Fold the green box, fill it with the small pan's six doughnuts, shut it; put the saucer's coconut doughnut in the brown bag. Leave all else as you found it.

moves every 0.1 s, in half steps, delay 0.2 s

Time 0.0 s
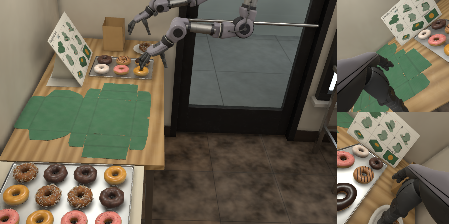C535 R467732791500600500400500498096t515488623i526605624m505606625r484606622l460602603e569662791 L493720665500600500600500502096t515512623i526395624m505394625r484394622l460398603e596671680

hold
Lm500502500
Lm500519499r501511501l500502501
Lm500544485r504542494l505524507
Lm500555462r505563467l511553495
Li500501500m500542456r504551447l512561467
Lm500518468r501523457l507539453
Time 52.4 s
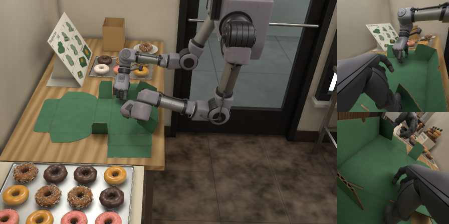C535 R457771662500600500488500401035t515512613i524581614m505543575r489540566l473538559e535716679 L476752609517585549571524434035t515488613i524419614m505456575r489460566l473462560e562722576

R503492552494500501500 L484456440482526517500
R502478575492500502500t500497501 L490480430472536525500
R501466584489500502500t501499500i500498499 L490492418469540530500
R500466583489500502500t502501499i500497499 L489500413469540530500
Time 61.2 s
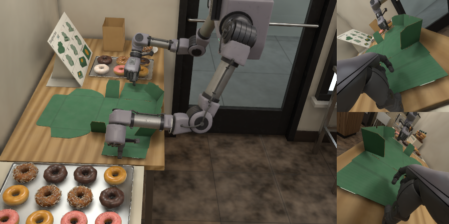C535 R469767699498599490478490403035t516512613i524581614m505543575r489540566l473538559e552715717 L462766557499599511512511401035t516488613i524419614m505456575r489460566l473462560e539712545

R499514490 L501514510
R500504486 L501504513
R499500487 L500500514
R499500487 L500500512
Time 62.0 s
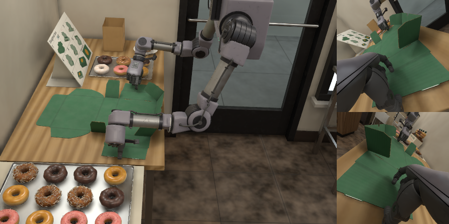C535 R470770697497600490477490403037t515510613i524581614m505543575r489540566l473538559e553716714 L462769560499599510511510401037t515490614i524419614m505456575r489460566l473462560e539713548

hold
R499500494t500505499 L501500506t500495498
R499498490 L502498508
R499490490 L501492510
R499480490t500506498 L500486512t501495498
R499472490 L500478512t501494497
R499470487t501507497 L500474514
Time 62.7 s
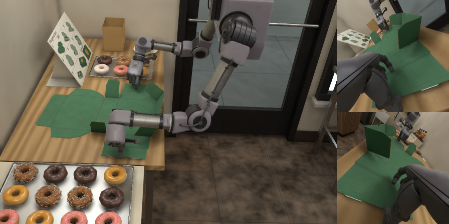C535 R470769696497600491477490403038t515509614i524581614m505543575r489540566l473538559e553716715 L462768560499600510511510401037t514490614i524419614m505456575r489460566l473462560e539713548

R498470485t501507497 L501472517
R499474483t501507497 L500474519t501494498
R500486486t501507497 L500486514t501494498
L501496510t501494498
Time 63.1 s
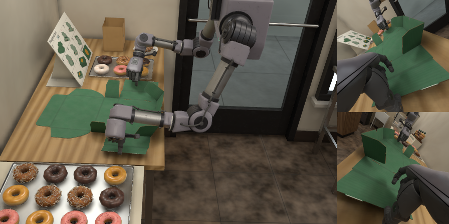C535 R470762695497600491477491403036t515511613i524581614m505543575r489540566l473538559e554716715 L462762562499600510511510401036t515489613i524419614m505456575r489460566l473462560e540713548

hold
hold
hold
R500488481 L503490518
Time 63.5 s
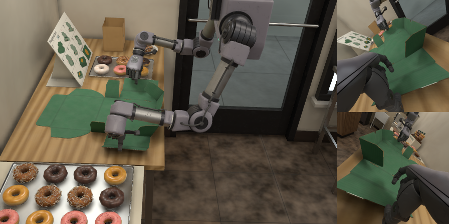C535 R470761694497600491477491403035t516512612i524581614m505543575r489540566l473538559e554716715 L462760562499600510512510401035t516488612i524419614m505456575r489460566l473462560e540714548

R498476470t500505500 L504476531t500495500
R498474463 L504474538
R497478460 L504478543
R497482456t500505501 L503484544
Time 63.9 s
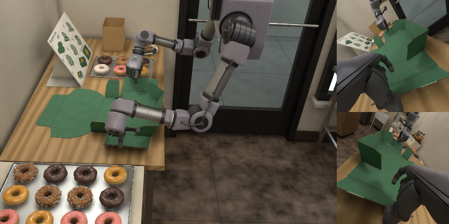C535 R470757691497600491477491403035t516513611i524581614m505543575r489540566l473538559e553716713 L462757566499600510511510401035t516487611i524419614m505456575r489460566l473462560e541714550

R497486456 L504488545
R498494454t499504502 L504494545t500496501
R497498456t499502502 L503498544t500498502
R498496458 L502494542
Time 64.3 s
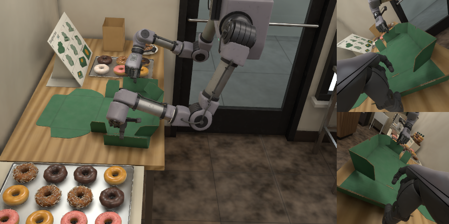C535 R469752682497600491477490403032t516515612i524581614m505543575r489540566l473538559e552719705 L463752575499599510512510401032t516485611i524419614m505456575r489460566l473462560e542716557

R499488468t499499501 L503488533t499501502
R500478493t500499500 L500480507500500500500t499501501
R500474522t500498500 L500476478t499501500
R501486550 L496484450t500501500
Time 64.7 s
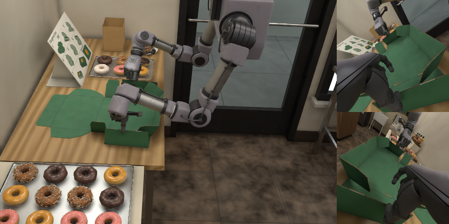C535 R469750675497599490477490403032t515515613i524581614m505543575r489540566l473538559e551720698 L463750582499599511512511401032t515485613i524419614m505456575r489460566l473462560e541717563

R505502567t500499500 L495500433t500501500
R506518573t500498500 L496516429t500502500
R504524564 L497524434
R501516539 L499518461t501501499
